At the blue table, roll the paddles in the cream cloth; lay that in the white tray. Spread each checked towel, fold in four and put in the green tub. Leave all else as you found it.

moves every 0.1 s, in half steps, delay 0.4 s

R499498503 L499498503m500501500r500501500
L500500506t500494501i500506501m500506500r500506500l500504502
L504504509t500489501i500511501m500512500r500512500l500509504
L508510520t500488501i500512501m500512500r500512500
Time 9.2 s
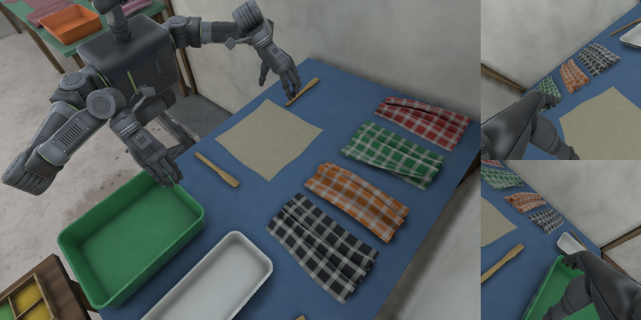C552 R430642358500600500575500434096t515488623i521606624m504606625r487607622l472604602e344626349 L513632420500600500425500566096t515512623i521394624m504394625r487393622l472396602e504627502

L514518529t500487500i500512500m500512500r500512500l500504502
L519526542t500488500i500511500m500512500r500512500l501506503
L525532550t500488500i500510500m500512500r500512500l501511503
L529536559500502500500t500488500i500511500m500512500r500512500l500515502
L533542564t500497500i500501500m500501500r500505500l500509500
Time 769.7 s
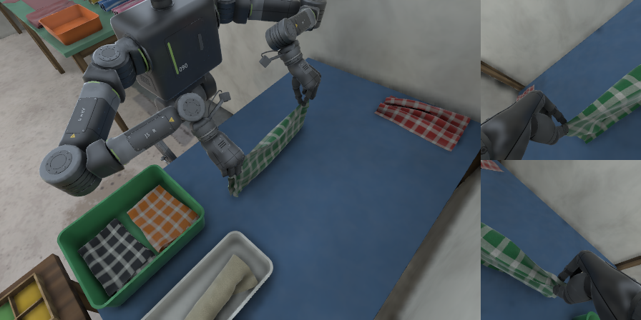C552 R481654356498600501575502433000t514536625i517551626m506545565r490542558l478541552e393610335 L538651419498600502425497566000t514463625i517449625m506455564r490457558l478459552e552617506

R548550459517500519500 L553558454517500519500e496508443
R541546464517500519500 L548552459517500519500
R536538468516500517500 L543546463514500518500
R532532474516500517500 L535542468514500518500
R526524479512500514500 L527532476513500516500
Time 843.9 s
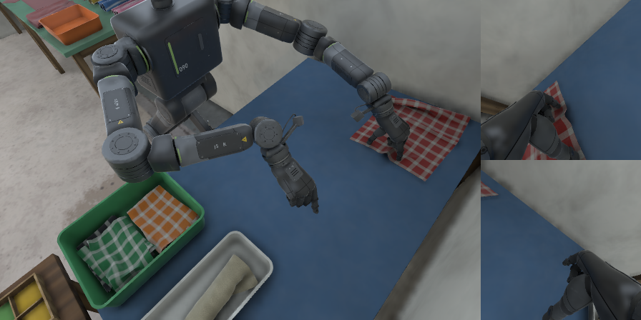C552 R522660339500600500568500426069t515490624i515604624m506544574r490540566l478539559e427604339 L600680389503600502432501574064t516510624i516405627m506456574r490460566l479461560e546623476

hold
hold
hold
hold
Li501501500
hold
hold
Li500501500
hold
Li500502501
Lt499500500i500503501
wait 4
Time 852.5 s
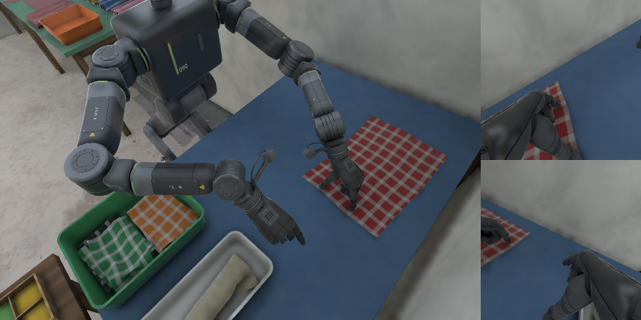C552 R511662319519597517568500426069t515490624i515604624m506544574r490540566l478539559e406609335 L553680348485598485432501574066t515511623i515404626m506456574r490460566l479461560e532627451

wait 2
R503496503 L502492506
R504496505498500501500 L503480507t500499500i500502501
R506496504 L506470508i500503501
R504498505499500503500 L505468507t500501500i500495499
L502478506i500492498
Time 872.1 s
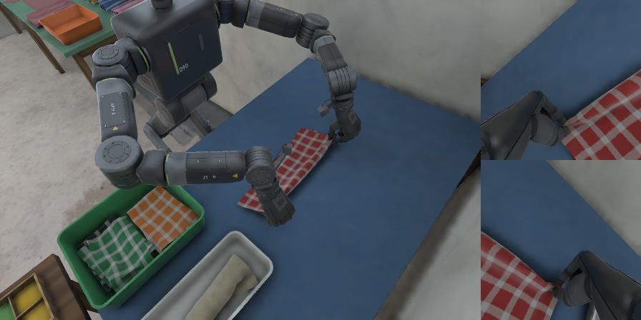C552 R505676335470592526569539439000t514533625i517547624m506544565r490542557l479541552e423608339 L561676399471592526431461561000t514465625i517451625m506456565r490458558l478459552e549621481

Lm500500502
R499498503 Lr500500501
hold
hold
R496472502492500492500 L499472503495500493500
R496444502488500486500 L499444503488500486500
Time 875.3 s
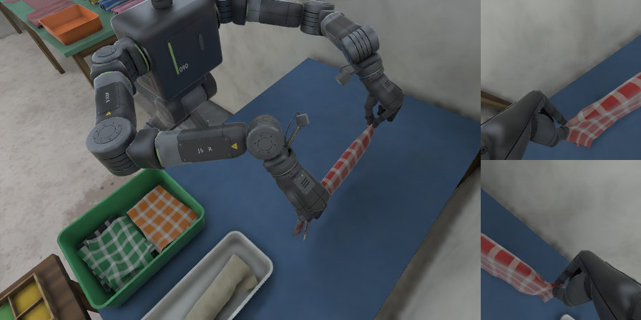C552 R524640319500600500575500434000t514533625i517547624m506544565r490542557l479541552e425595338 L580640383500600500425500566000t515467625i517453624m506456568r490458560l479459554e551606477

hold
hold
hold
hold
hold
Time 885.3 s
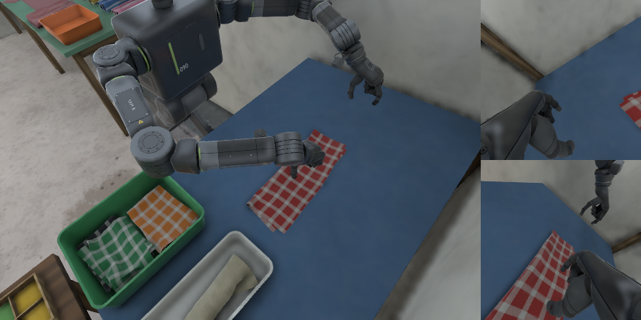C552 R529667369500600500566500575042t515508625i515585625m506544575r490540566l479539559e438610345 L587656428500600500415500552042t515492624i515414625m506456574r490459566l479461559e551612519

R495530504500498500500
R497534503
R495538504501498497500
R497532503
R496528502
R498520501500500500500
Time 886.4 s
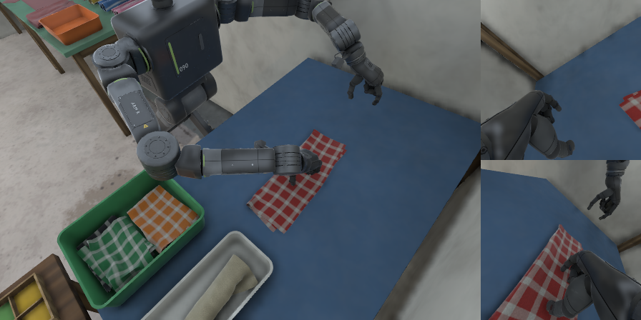C552 R528679370500600500565499576042t515508625i515585625m506544575r490540566l479539559e439616347 L587656428500600500415500552042t515492624i515414625m506456574r490459566l479461559e550612519

hold
Rt500504500i501495500
hold
Ri500495500
Rt500504500i500495500
Rt500504500i500495500
Rt500504500i500495500
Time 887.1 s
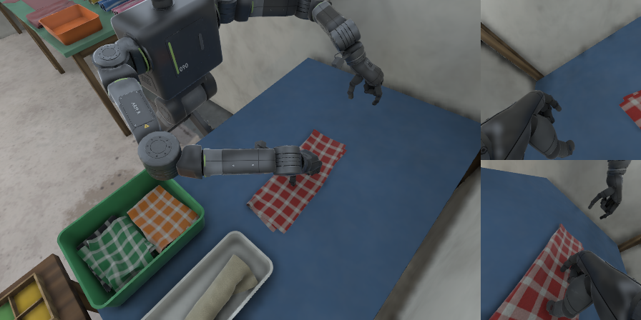C552 R528679370500600500566500576039t515508624i515582625m506544575r490540566l479539559e439616347 L587656428500600500415500552042t515492624i515414625m506456574r490459566l479461559e550612519

Rt500504500i500495500
Rt500505500i500495500
Rt500505500i500495500
Rt500505500i500495500
Rt500505500i500495500
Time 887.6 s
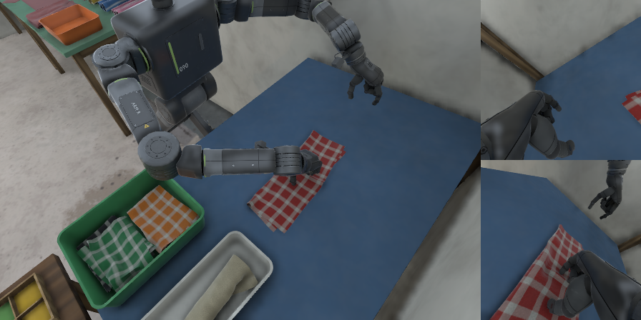C552 R528679370501600500566500576033t515511624i515575625m506544574r490540566l479539559e439616347 L587656428500600500415500552042t515492624i515414625m506456574r490459566l479461559e550612519

Rt500505500i500495500
Rt500505500i500495500
Rt500506500i500495500
Ri500494500
Rt500506500i500494500
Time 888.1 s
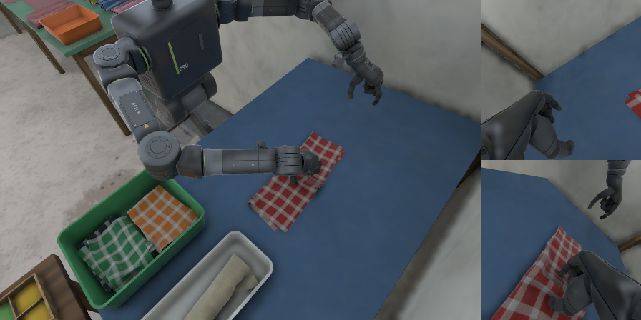C552 R528679370501600500566500576026t515516625i515569626m507544574r490540566l479539559e439616347 L587656428500600500415500552042t515492624i515414625m506456574r490459566l479461559e550612519

Rt500506500i500494500
Rt500506500i501493500
Rt500507500i501493500
Rt500507499i501492499
Rt500508500i501492499
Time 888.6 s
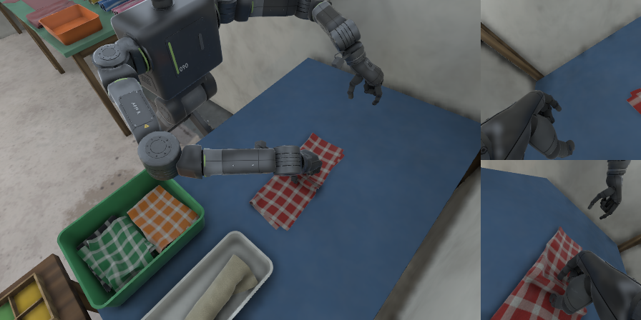C552 R528679370501600500566499576017t515521625i515562626m507544575r490540566l479539559e439616347 L587656428500600500415500552042t515492624i515414625m506456574r490459566l479461559e550612519

Rt500507500i501493499
Rt501507499i501493498
Rt501508499
Rt500508499
Rt500504499i500498499
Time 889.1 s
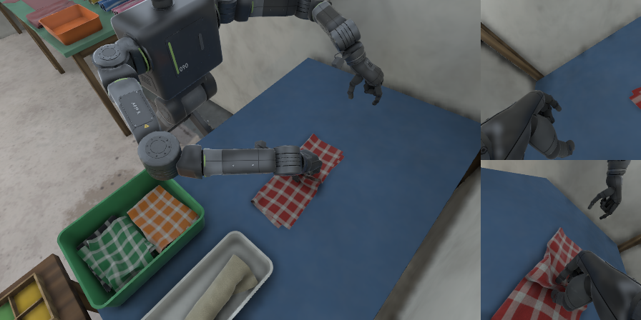C552 R528679370501600500566499576003t514529625i517550625m507544575r490540566l479539559e439616347 L587656428500600500415500552042t515492624i515414625m506456574r490459566l479461559e550612519

Rt501509498i501493498m500500498r500500498l500500499
Rt501510497i501493497m500500497r500500497l501500497
Ri501493497m500500497r500500497
Rm500500497r500500497l501501497
Rm500500497r500500497
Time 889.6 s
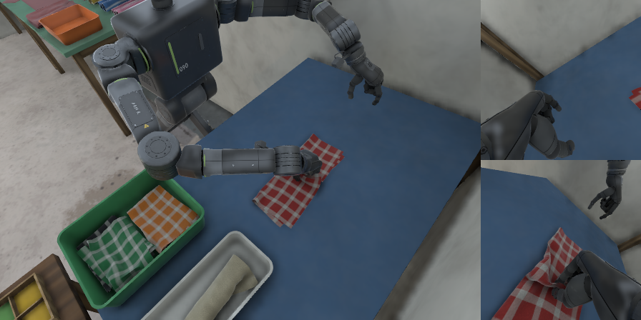C552 R528679370501600500566500576000t514531625i517547624m506544574r490540565l479539559e439616347 L587656428500600500415500552042t515492624i515414625m506456574r490459566l479461559e550612519

Rm500500497r500500497l500500498
Rm500500497r500500497l500500498
Rm500500497r500501498
Rm500500497r500501498l500501499
Rl500501499
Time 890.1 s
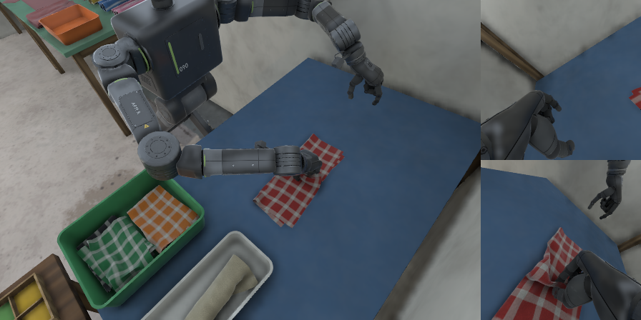C552 R528679370501600500566499576000t514532624i517548624m507544569r490540561l479540555e439616347 L587656428500600500415500552042t515492624i515414625m506456574r490459566l479461559e550612519

Rr500501499
hold
hold
Rr499501499
hold
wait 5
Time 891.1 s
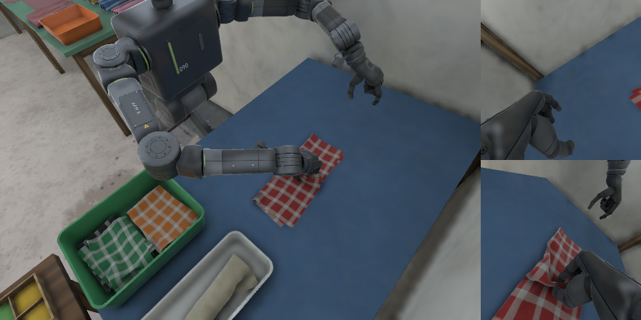C552 R528679370501600500566499576000t514532624i517548624m507544565r490542557l478541552e439616347 L587656428500600500415500552042t515492624i515414625m506456574r490459566l479461559e550612519

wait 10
R496494500
R496486500
R498470501
R498458501
R498452501e501470493
R496456500498500501500
R498464501
R498474501
R497484499
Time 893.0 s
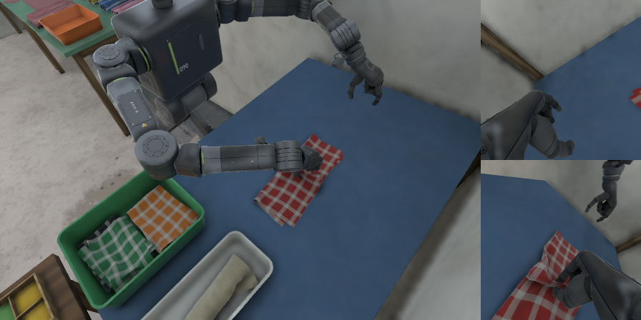C552 R528673370501600500565499576000t514532624i517548624m507544565r490542557l478541552e438613346 L587656428500600500415500552042t515492624i515414625m506456574r490459566l479461559e550612519

R497492499
hold
hold
R498484501
R498470501
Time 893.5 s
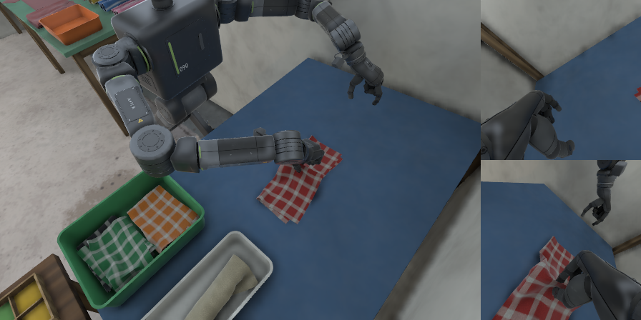C552 R528667370500600499566500576000t514532624i517548624m507544565r490542557l478541552e438609345 L587656428500600500415500552042t515492624i515414625m506456574r490459566l479461559e550612519

R498450501
R499442503
R499444503
R498456501
R498476501
R498488501
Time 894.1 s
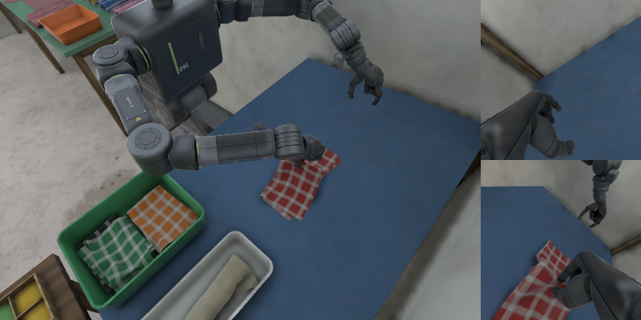C552 R529660370500600499566500575000t514532624i517548624m507544565r490542557l478541552e438606344 L587656428500600500415500552042t515492624i515414625m506456574r490459566l479461559e550612519

hold
hold
hold
hold
R496488500
R496476500
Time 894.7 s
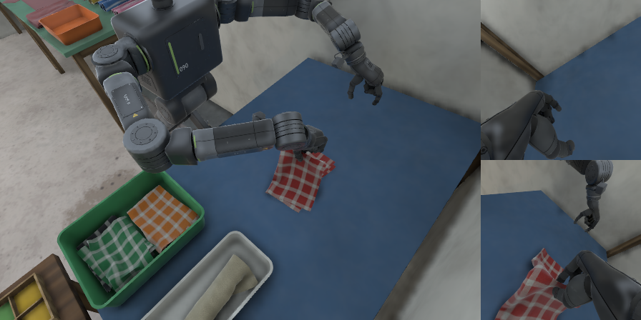C552 R529654371500600500566500576000t514532624i517548624m507544565r490542557l478541552e438603344 L587656428500600500415500552042t515492624i515414625m506456574r490459566l479461559e550612519

R495454498e501472497
R495440498e499464498
R493426499e499460498
R493422499e497462499
R493424499500502500500
R494430496
R495444498
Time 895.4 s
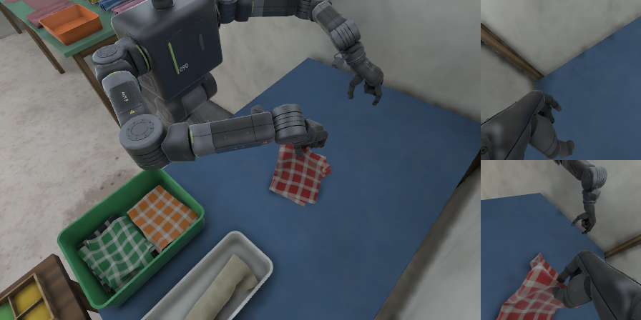C552 R528645370500600499566500576000t514532624i517548624m507544565r490542557l478541552e437597344 L587656428500600500415500552042t515492624i515414625m506456574r490459566l479461559e550612519

R495462498
R496480500
hold
hold
hold
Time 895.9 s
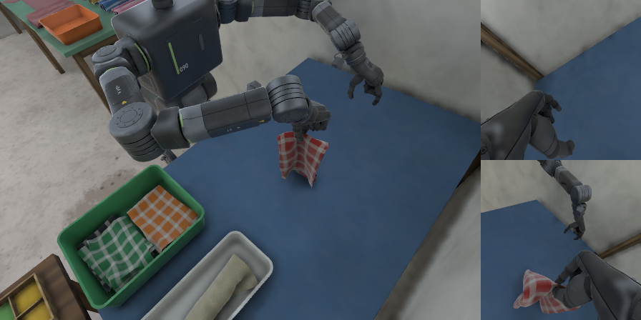C552 R527629370500600499566500575000t514532624i517548624m507544565r490542557l478541552e437590344 L587656428500600500415500552042t515492624i515414625m506456574r490459566l479461559e551612519

hold
hold
hold
hold
hold
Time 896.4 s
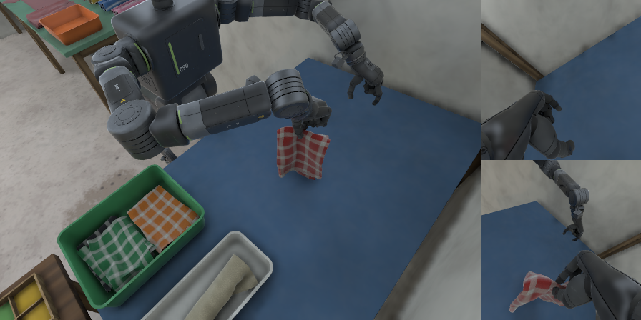C552 R527628370500600499566500575000t514532624i517548624m507544565r490542557l478541552e437590344 L587656428500600500415500552042t515492624i515414625m506456574r490459566l479461559e551612519

hold
hold
hold
hold
hold
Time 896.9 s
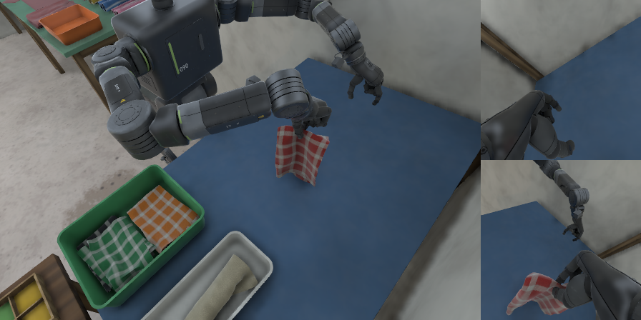C552 R527628370500600499566500575000t514532624i517548624m507544565r490542557l478541552e437590344 L587656428500600500415500552042t515492624i515414625m506456574r490459566l479461559e550612519

hold
hold
hold
hold
hold
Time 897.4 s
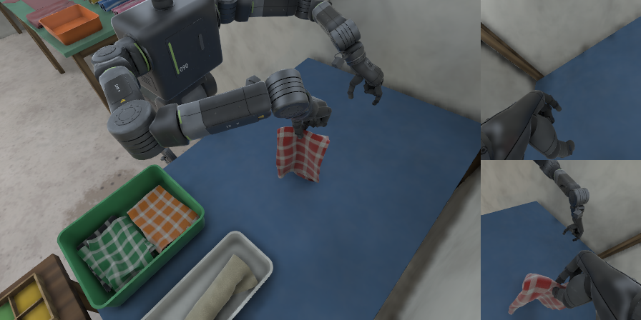C552 R527628370500600499566500575000t514532624i517548624m507544565r490542557l478541552e437590344 L587656428500600500415500552042t515492624i515414625m506456574r490459566l479461559e550612519

hold
hold
hold
hold
hold
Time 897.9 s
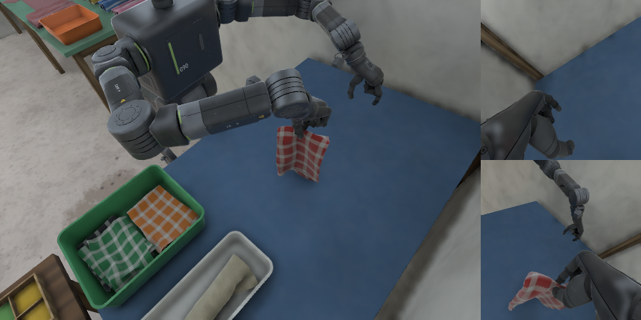C552 R527628370500600499566500575000t514532624i517548624m507544565r490542557l478541552e437590344 L587656428500600500415500552042t515492624i515414625m506456574r490459566l479461559e550612519

hold
hold
hold
hold
hold
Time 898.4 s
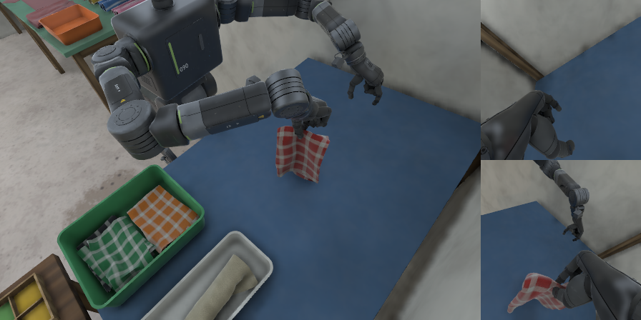C552 R527628370500600499566500575000t514532624i517548624m507544565r490542557l478541552e437590344 L587656428500600500415500552042t515492624i515414625m506456574r490459566l479461559e551612519

hold
hold
hold
hold
B496500500
